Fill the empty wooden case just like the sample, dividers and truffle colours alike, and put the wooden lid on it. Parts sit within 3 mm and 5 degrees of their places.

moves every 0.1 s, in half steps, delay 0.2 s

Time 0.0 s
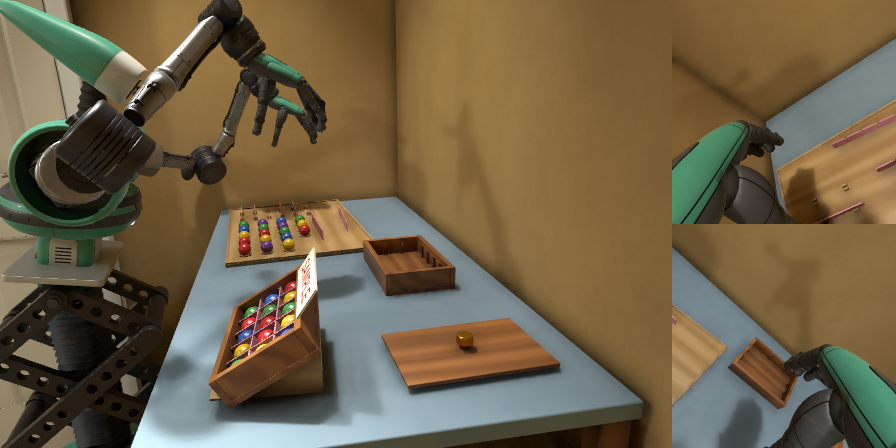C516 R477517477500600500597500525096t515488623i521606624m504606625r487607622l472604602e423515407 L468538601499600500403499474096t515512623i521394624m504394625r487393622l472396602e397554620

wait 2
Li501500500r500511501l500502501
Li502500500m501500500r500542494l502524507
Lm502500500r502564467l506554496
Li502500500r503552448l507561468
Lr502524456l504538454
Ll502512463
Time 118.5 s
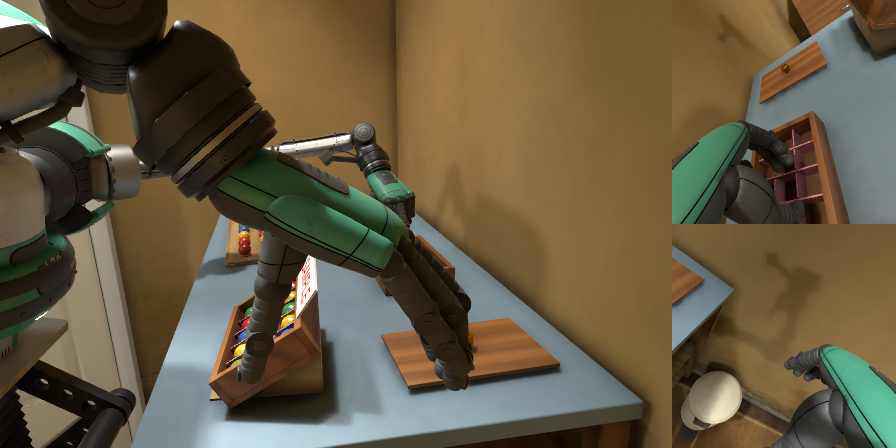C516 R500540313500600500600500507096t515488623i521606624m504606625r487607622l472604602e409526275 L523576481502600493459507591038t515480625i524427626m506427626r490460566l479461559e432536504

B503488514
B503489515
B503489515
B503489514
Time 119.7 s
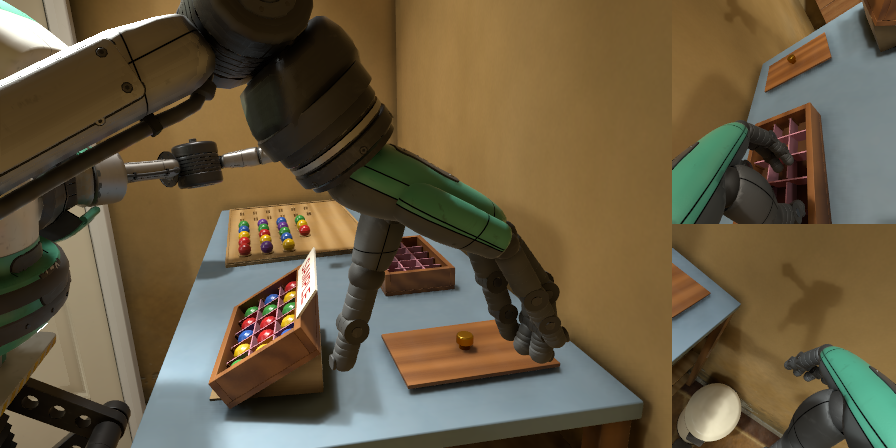C516 R514540317500600500598500518096t515488623i521606624m504606625r487607622l472604602e428526269 L517576486503600494448507585038t515480625i524427626m506427626r490460566l479461559e424536499

B502494508
B502495507
B501495506
B501496505
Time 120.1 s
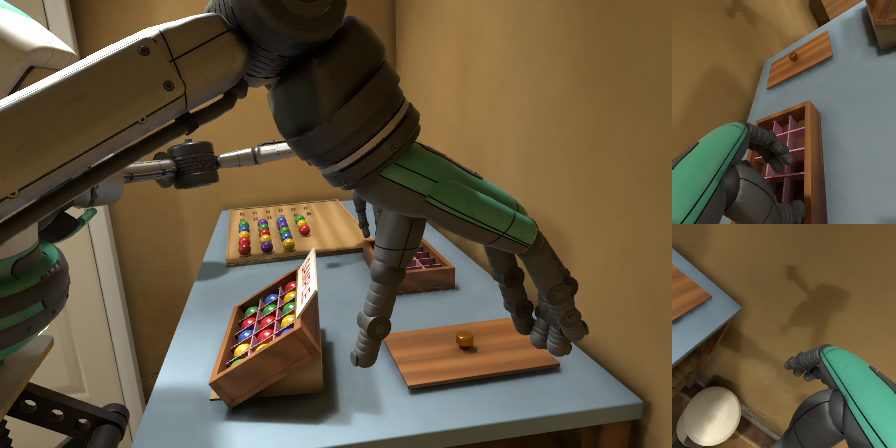C516 R517540318500600500598500521096t515488623i521606624m504606625r487607622l472604602e432526268 L516576488503600494446507584038t515480625i524427626m506427626r490460566l479461559e423536498

B501497503
hold
B500500501
hold
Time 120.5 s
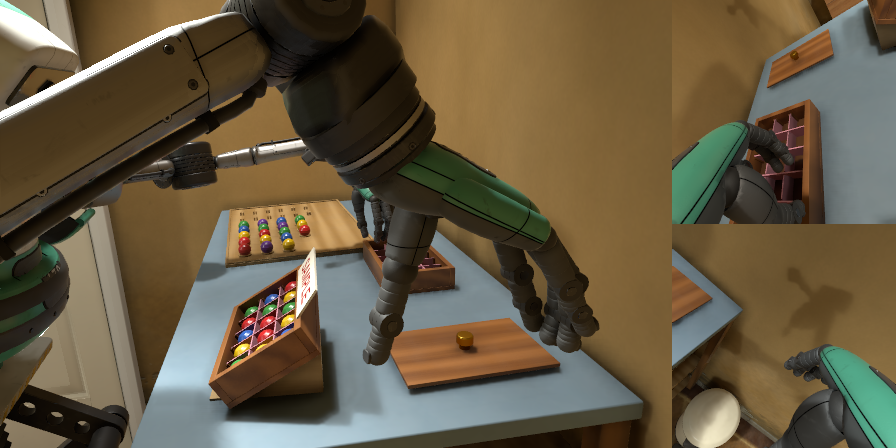C516 R519540319500600500598500522096t515488623i521606624m504606625r487607622l472604602e434526267 L515576488503600494445507583038t515480625i524427626m506427626r490460566l479461559e422536497

hold
hold
hold
hold
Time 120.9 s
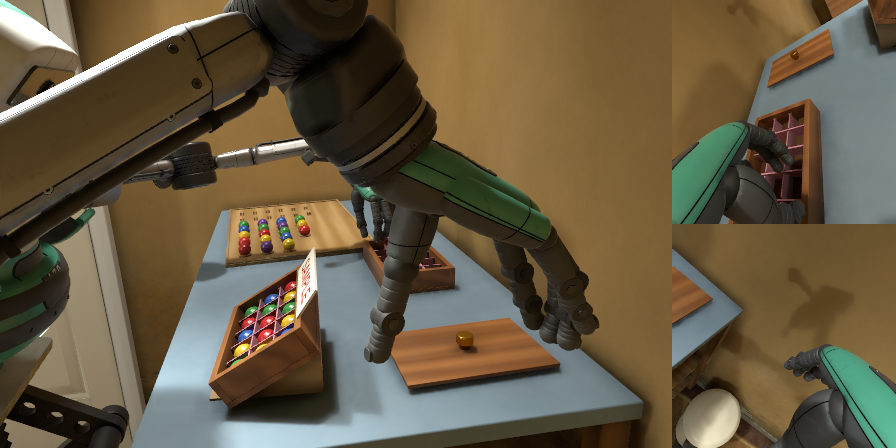C516 R519540319500600500598500522096t515488623i521606624m504606625r487607622l472604602e434526267 L515576488503600494445507583038t515480625i524427626m506427626r490460566l479461559e422536497

hold
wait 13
L497484503
L491472506500498500500
L471472523500492498500
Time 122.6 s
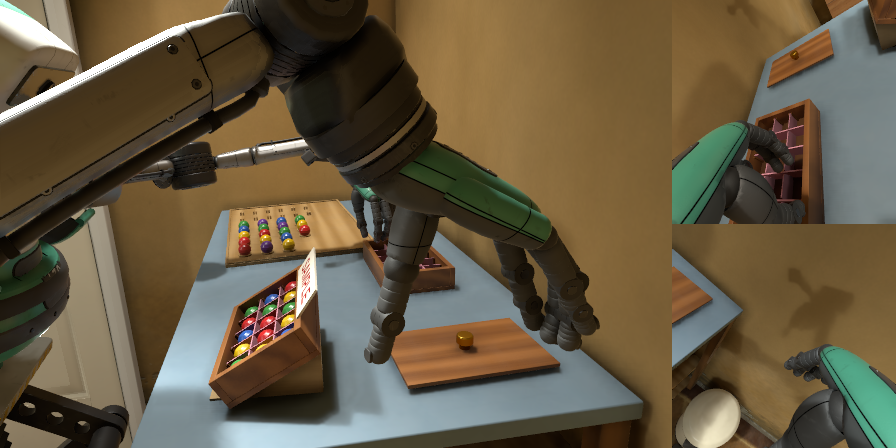C516 R519540319500600500598500522096t515488623i521606624m504606625r487607622l472604602e434526267 L515576488503600494445507583038t515480625i524427626m506427626r490460566l479461559e422536498

L447482543497486497500
L426490563495480495500
L418492571495476495500
L412494572495472495500
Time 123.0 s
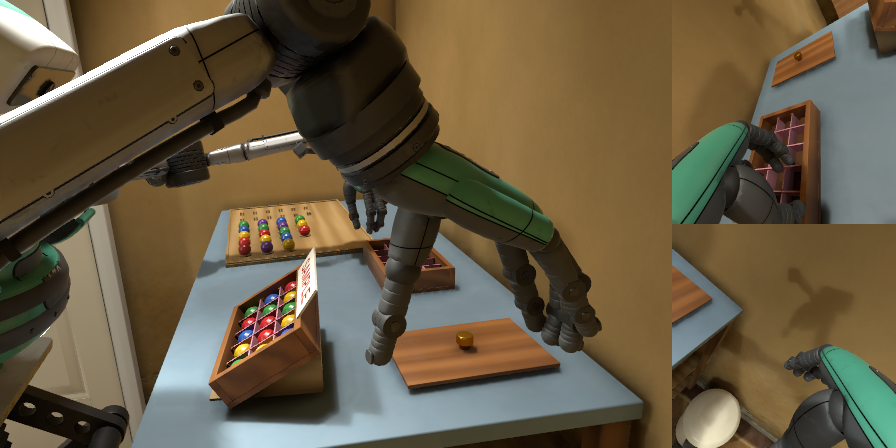C516 R519541319500600500598500522096t515488623i521606624m504606625r487607622l472604602e434526267 L508572494506600493440509579038t515480625i524427626m506427626r490460566l479461559e410536506

L412498572494472493500
L412504572494472493500
L414512572495474495500
L414520572495474495500
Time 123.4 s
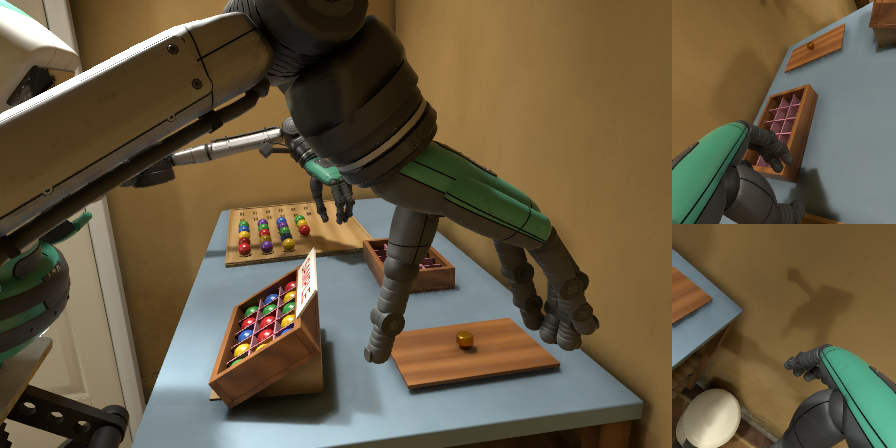C516 R519540319500600500598500522096t515488623i521606624m504606625r487607622l472604602e434526267 L491571509512599492426514566038t515480625i524427626m506427626r490460566l479461559e386536513

L418528569495474495500
L424534563495474495500
L435536554495478495500
L450530541495484497500
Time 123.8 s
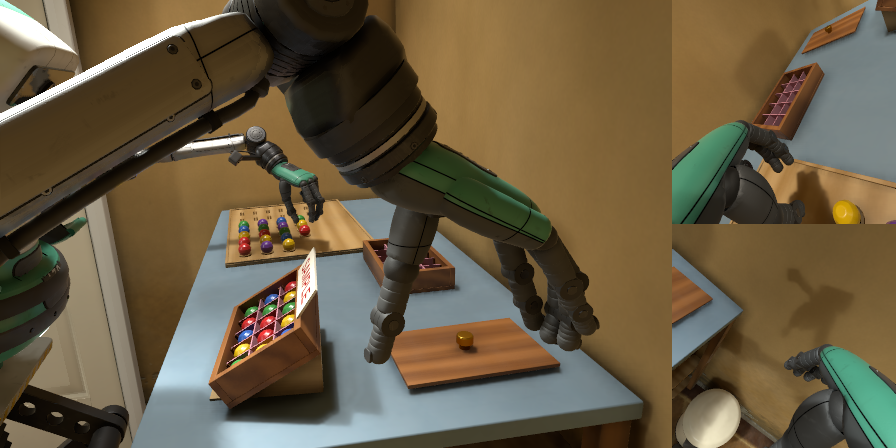C516 R519540319500600500598500522096t515488623i521606624m504606625r487607622l472604602e434526267 L474575523517598491416520550038t515480625i524427626m506427626r490460566l479461559e366532513

L466522529498490499500
L483510514
L495504505
L500500500
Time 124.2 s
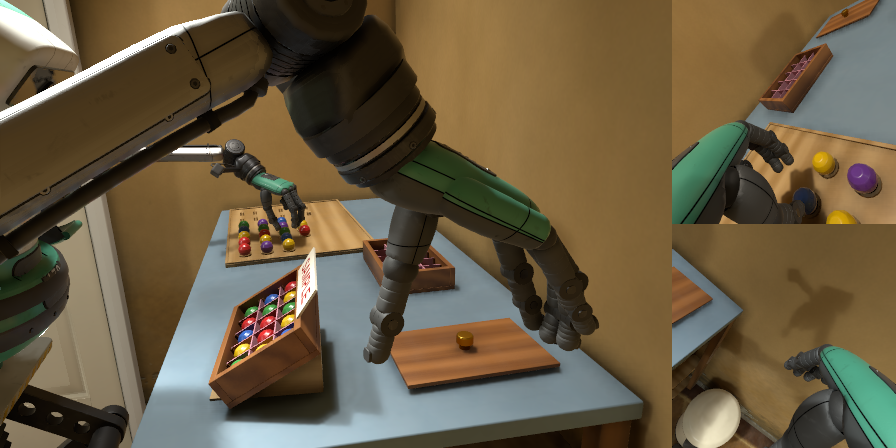C516 R519540319500600500598500522096t515488623i521606624m504606625r487607622l472604602e434526267 L464581530521597490411523541038t515480625i524427626m506427626r490460566l479461559e359529512

hold
L500502500
L498512500
L499526502
L499530502
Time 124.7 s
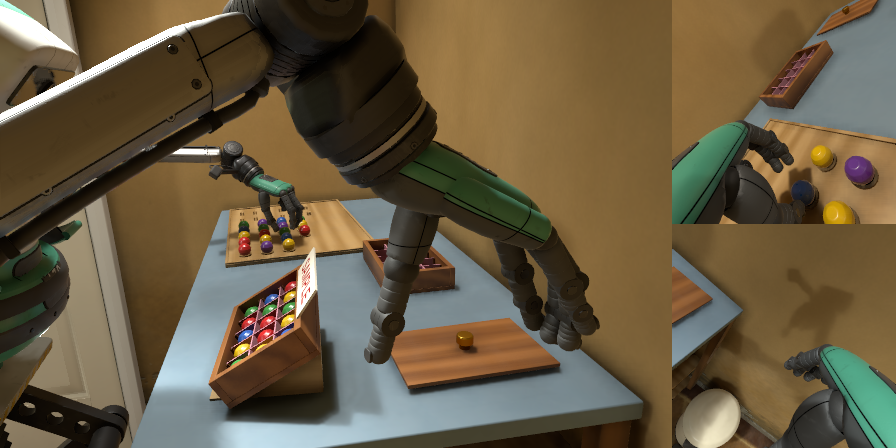C516 R519540319500600500598500522096t515488623i521606624m504606625r487607622l472604602e434526267 L464582530520597491411523541038t515480625i524427626m506427626r490460566l479461559e360529512

L500528500
L500518500
hold
hold
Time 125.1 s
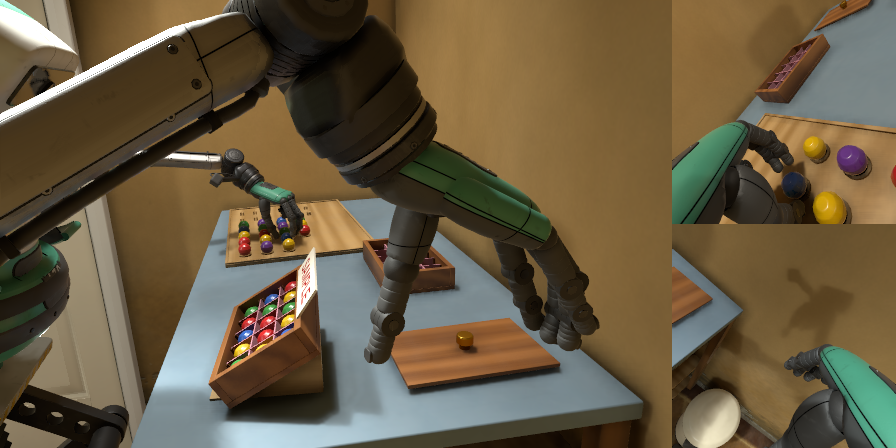C516 R519540319500600500598500522096t515488623i521606624m504606625r487607622l472604602e434526267 L464588531520597490412522541038t515480625i524427626m506427626r490460566l479461559e360530512

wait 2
L500500500
L500502500
L500504500
hold
L500504498
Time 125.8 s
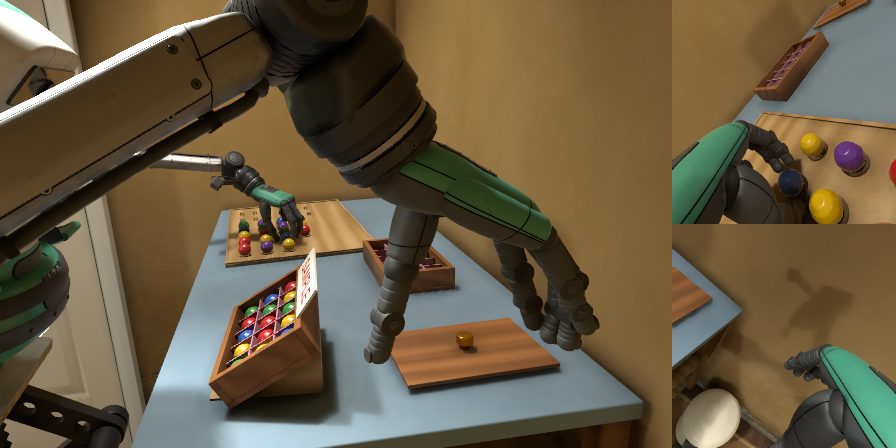C516 R519540319500600500598500522096t515488623i521606624m504606625r487607622l472604602e434526267 L464588531520597491412522541038t515480625i524427626m506427626r490460566l479461559e361530512

L500500500
hold
Lt501500500
hold
Lt500499499
hold
L500498498
L498496499
L498496499
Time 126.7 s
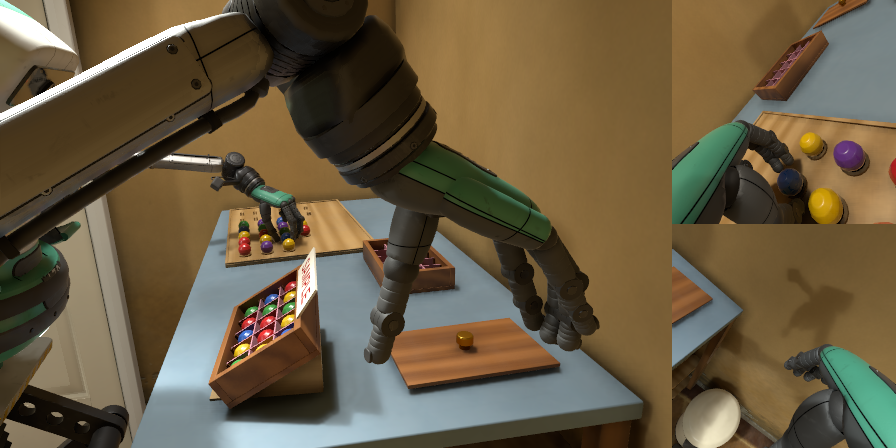C516 R519540319500600500598500522096t515488623i521606624m504606625r487607622l472604602e434526267 L464588531520597490412522541037t515479624i524427626m506427626r490460566l479461559e361530512

L498496499t500501501
hold
hold
hold
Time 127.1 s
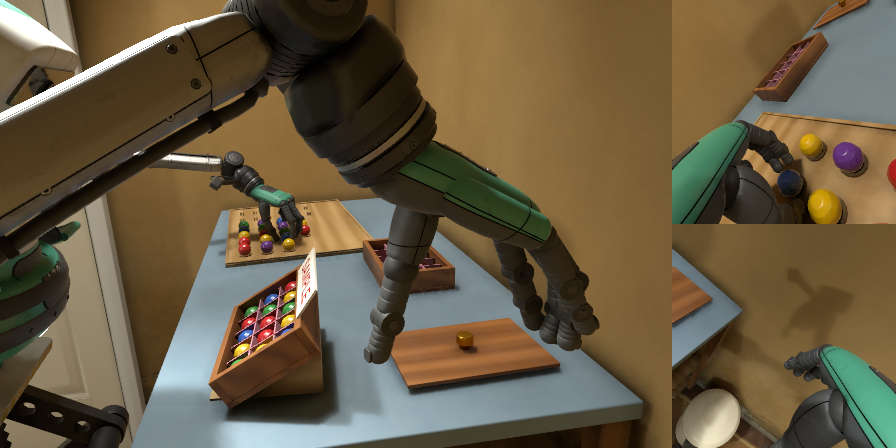C516 R519540319500600500598500522096t515488623i521606624m504606625r487607622l472604602e434526267 L464588530520597491411522541038t515480625i524427626m506427626r490460566l479461559e360530512

Lt500494500i500507500m500506500
L500500500
Lt500494500i500507500m500506500
Lt500495500i500505500m500506500
Lt500495500
Lt500496499i500503499m500502499r500500499
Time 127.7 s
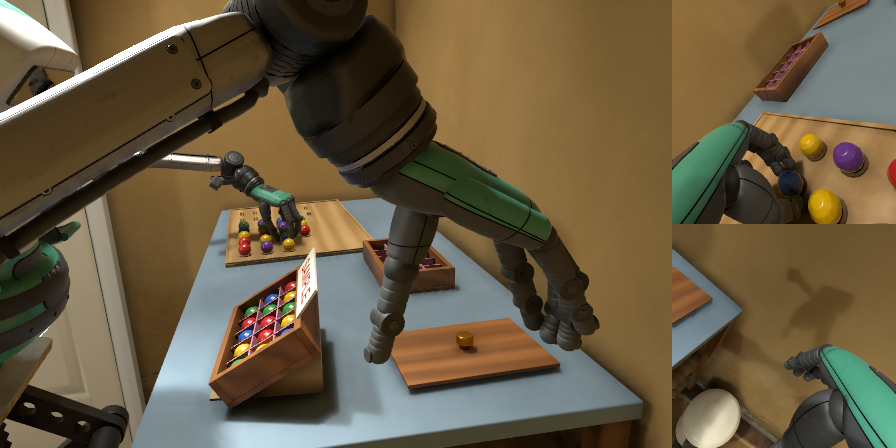C516 R519540319500600500598500522096t515488623i521606624m504606625r487607622l472604602e434526267 L464588530520597491412522541026t515474625i524434626m506433626r490460566l479461559e360530512

Lt500493498i499504498m500503498r500500497l500500498
hold
L500492500t501491498i499505499m500505498r500500497l501500497
L500476500t501493499i500504500m500504499r500500497
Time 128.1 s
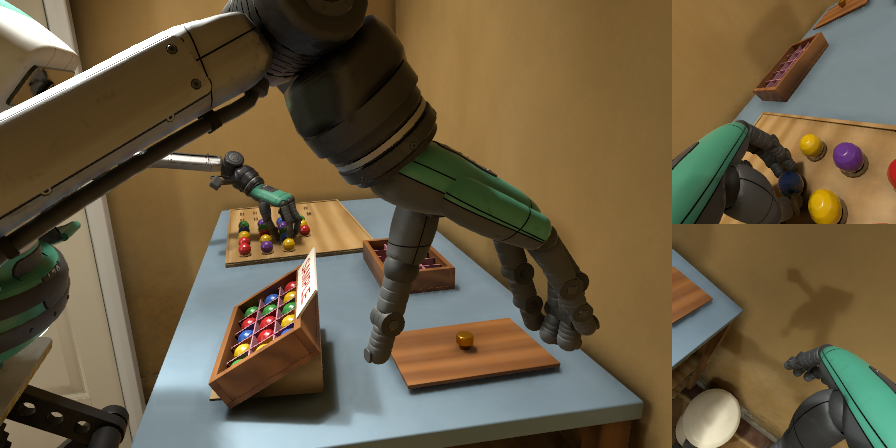C516 R519540319500600500598500522096t515488623i521606624m504606625r487607622l472604602e434526267 L464588530520597491412522541023t515473625i524436625m507435625r490460564l479461558e360530512

L500458498l500499498
L501446496502498500500r500499498
L518446481500494500500l500499499
L544454459500488500500
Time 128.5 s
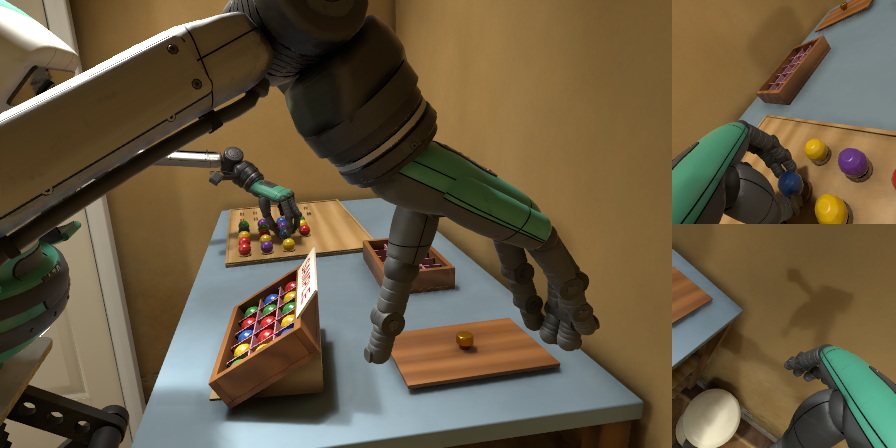C516 R519540319500600500598500522096t515488623i521606624m504606625r487607622l472604602e434526267 L464581530521597491411522540022t515473625i524437626m507435626r490460561l479460555e359529512

L567466437500484500500
L580478428500484500500r499499499
L583486423500484498500
L583490423500482498500
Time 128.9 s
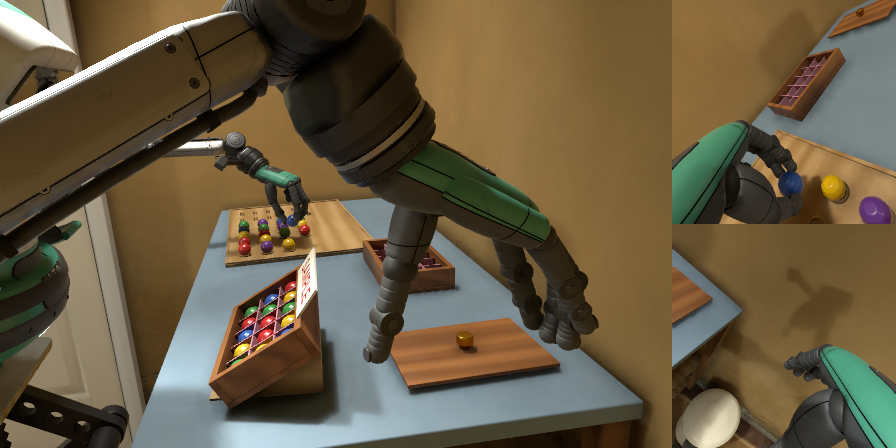C516 R519540319500600500598500522096t515488623i521606624m504606625r487607622l472604602e434526267 L474574522521598493408522533022t515473625i524437626m507435626r490459560l479460555e363530513

L583492423500482498500t501492498
L585492423500482500500i499504499m499504499l500500499
L585496423500482500500t501491498r500499499l500499499
L585498423500482498500i499505499m500505499e586520492
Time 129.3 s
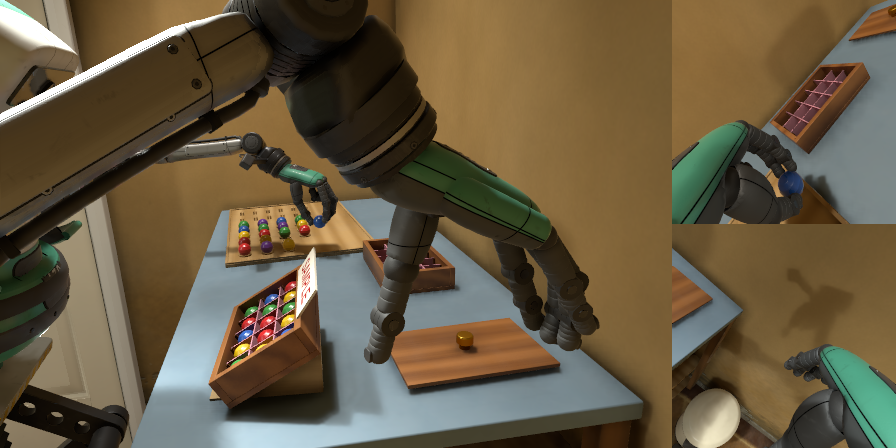C516 R519540319500600500598500522096t515488623i521606624m504606625r487607622l472604602e434526267 L493572505522597495405522520022t515473625i524437626m506435626r490459560l479460554e376536514

L583502423500482498500t501491498r500499498l500499499
L583502423500482500500
L583504423500482500500t501492498m500504498
L585506423500482500500t501493499i499504499r500500501
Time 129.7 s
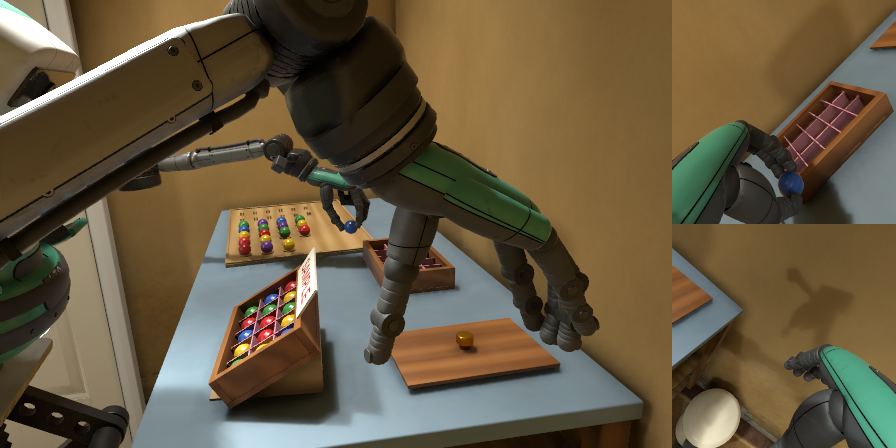C516 R519541319500600500598500522096t515488623i521606624m504606625r487607622l472604602e434527267 L508572491523597498403523510022t515473625i524437626m507435626r490458558l478459553e394540511

L585512423500482500500t501494499i499503499m500503499r500501501l501501501
L585512423502482500500t500494499r500501502
L580514428502482500500t500494499r500501502l501501502
L573516434502484500500t500495499m500502499
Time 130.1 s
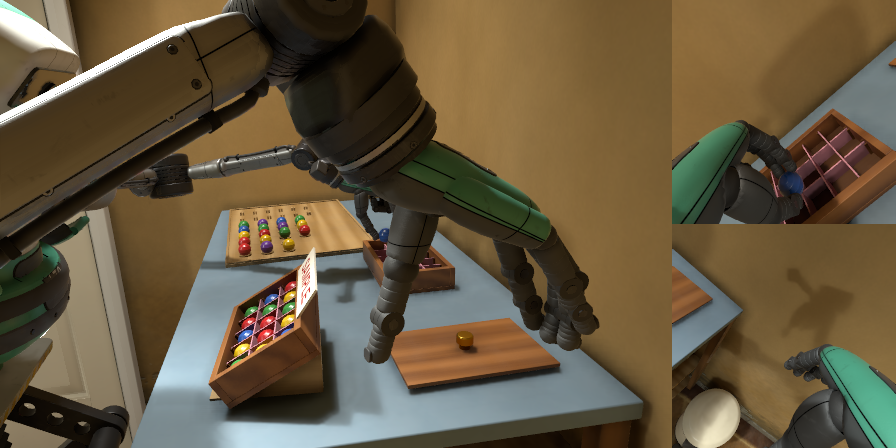C516 R519540319500600500598500522096t515488623i521606624m504606625r487607622l472604602e434527267 L526573476523597500403523498022t515473625i524437626m507436626r490458559l478459553e414543502

L559516445500486500500r500500502e563500444
L544514461i500502499l500500501
L526510478502496500500
L508510492502498500500t501494498i500503499
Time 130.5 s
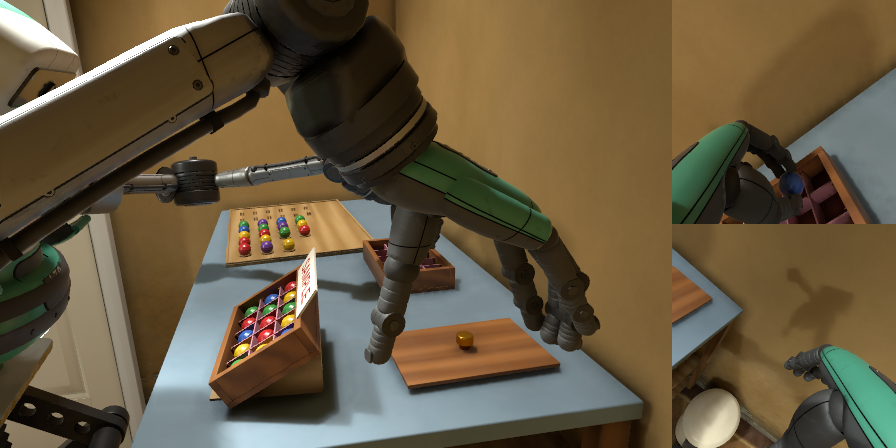C516 R519540319500600500598500522096t515488623i521606624m504606625r487607622l472604602e434526267 L540576463522597502403522488022t515473625i524437626m507435626r490459561l479460555e427544491

L502502500t501493498m500503499
Lr500500499
Lt500493499i499504499l500500499
L500504500
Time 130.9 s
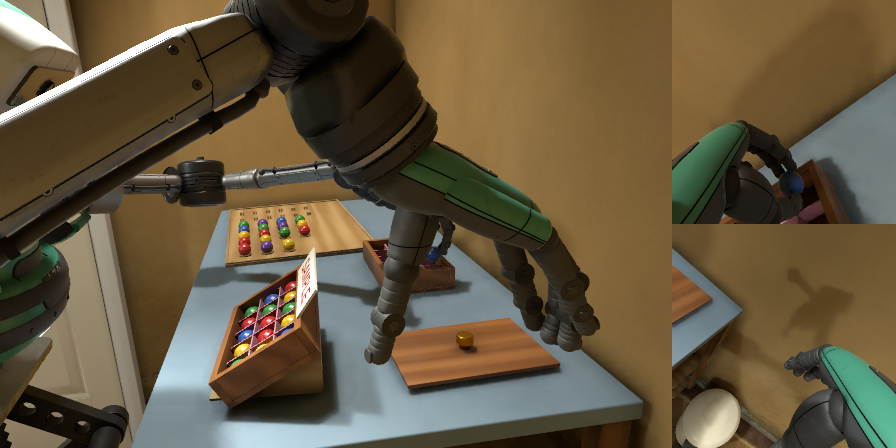C516 R519540319500600500598500522096t515488623i521606624m504606625r487607622l472604602e434526267 L542577461523597503404523487022t515473624i524437626m507435626r490459562l478460556e429544490

L502514500r500500499
L504520499t501492498
L501522498
L500514498
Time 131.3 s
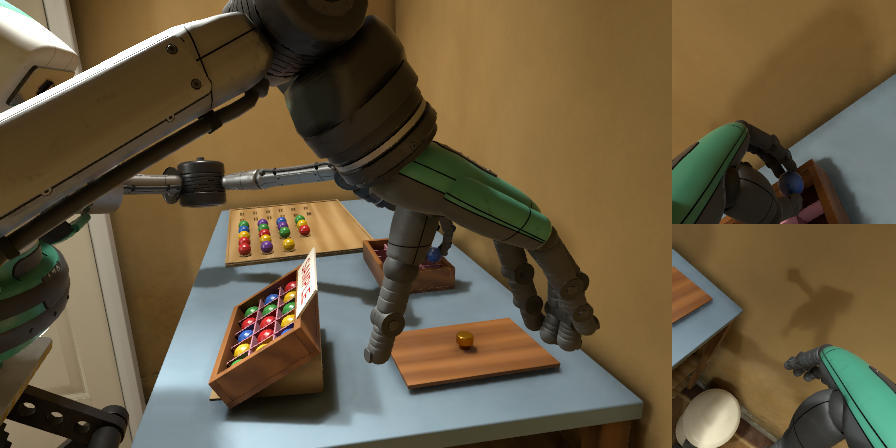C516 R519540319500600500598500522096t515488623i521606624m504606625r487607622l472604602e434526267 L542579461523597503404523487022t515473625i524437626m507435626r490459561l478460555e429545489

L500506500
L500500500
hold
hold
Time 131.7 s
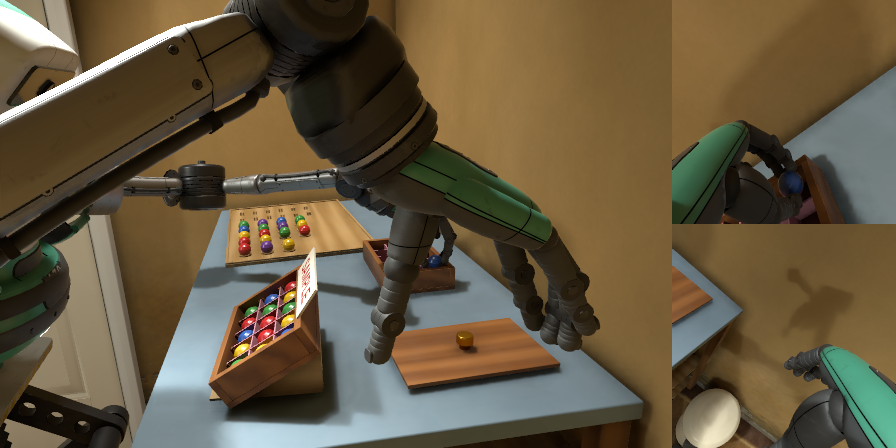C516 R519540319500600500598500522096t515488623i521606624m504606625r487607622l472604602e434526267 L543582461523597503404523487022t515473625i524437626m507435626r490459560l478460555e429546489

L500498500t501496499i500502499m500502499
L500496500t499500500i500501500m500501500
Lt500501500i500499500m500499500
Lt500501500i500498500m500498500
Lt500502500i500497500m500497500
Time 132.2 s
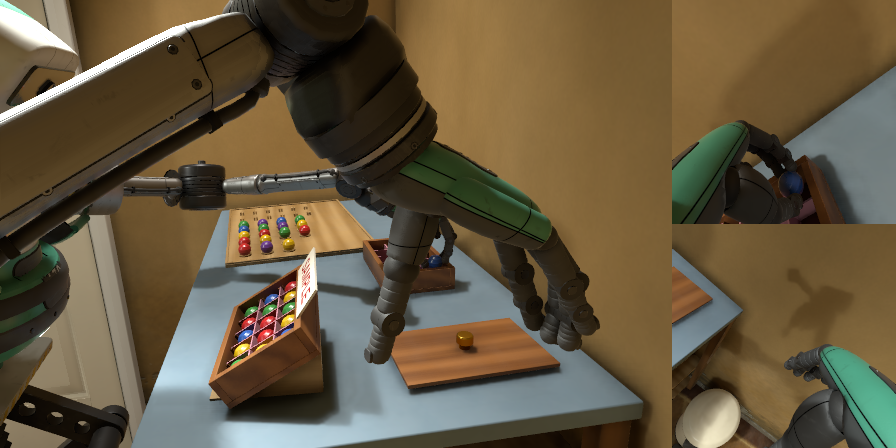C516 R519540319500600500598500522096t515488623i521606624m504606625r487607622l472604602e434526267 L543581461523597503404523487024t515474625i525436626m507435626r490459560l478460555e429546489

L498494500t500503500i500497500m500497500
L498480500t500507500i500491500m500493500r500500502l500500502
L493466506t500505500i499493500l501501503
L470468521500506500500t500503500
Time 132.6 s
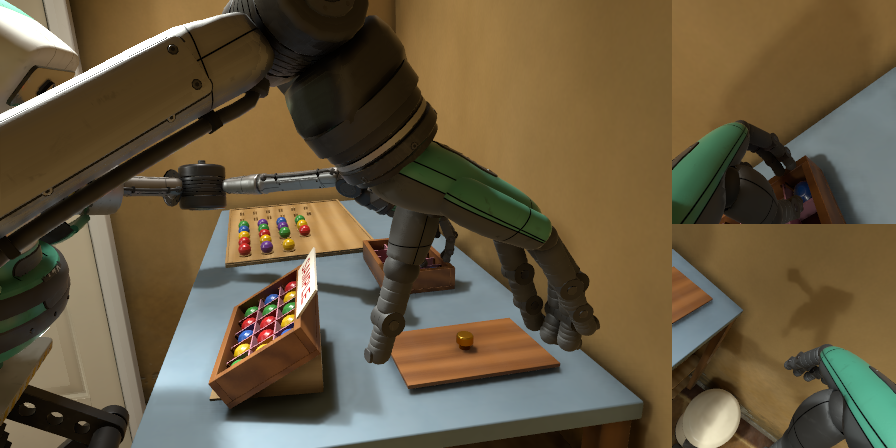C516 R519540319500600500598500522096t515488623i521606624m504606625r487607622l472604602e434526267 L542580461523597503404523487031t515477625i525432626m507430626r490459561l478460555e429546489

L444480542500512500500r500500502l501501502
L421488564500516500500r500500502l500500502
L410488571500520500500r500500502e404488572
L404492574500522500500t500499500r500500502e397482567
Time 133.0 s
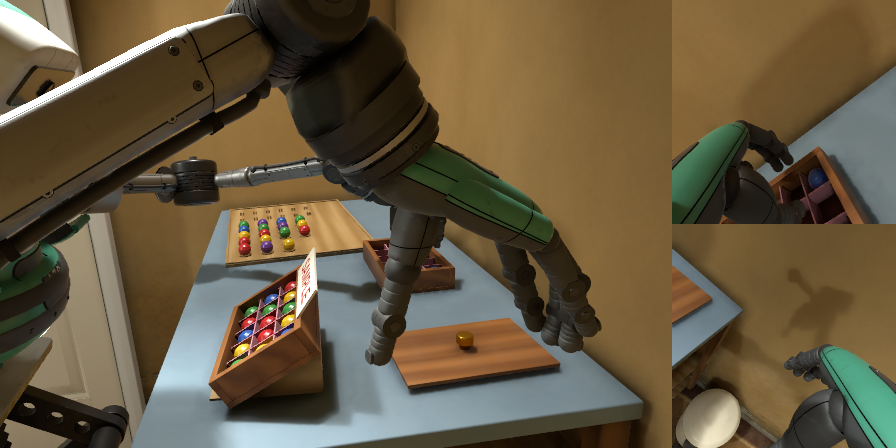C516 R519541319500600500598500522096t515488623i521606624m504606625r487607622l472604602e434526267 L533575468523597502403523493039t515480625i524427626m507426626r490459564l479461558e419545498

L404492572499522502500
L404496574499522502500r500501501
L404496574499522502500r500501501
L404502574500522502500
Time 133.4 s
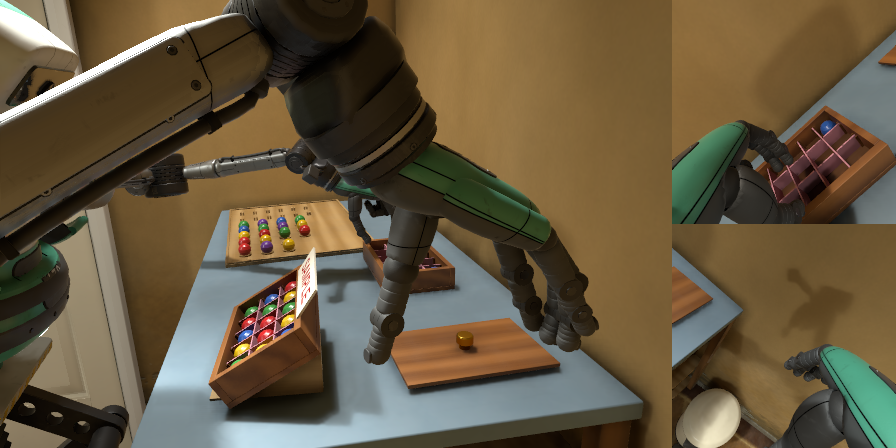C516 R519540319500600500598500522096t515488623i521606624m504606625r487607622l472604602e434526267 L514573482523597499403523508038t515480625i524427626m507426626r490459565l478461559e398541510

L404504574500522500500
L404506574500522500500
L404508574498522500500
L404512574499522502500
